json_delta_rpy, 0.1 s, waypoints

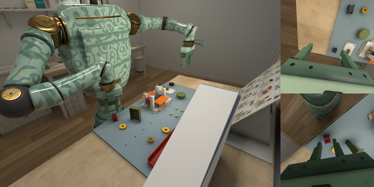R 268 -138 73, 0 1 -100, 43 90 1, 35. L 367 433 160, 0 0 -100, 0 -100 0, 93. Base. Camera 739 -423 450, -61 63 -49, 74 67 -7

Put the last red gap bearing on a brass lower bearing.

{"right": {"position": {"x": 0.3, "y": 0.0, "z": -32.1}, "rotation": {"roll": -0.1, "pitch": 0.0, "yaw": 0.3}}, "left": {"position": {"x": 0.1, "y": 0.9, "z": 0.3}, "rotation": {"roll": -0.5, "pitch": -0.2, "yaw": 0.0}}}
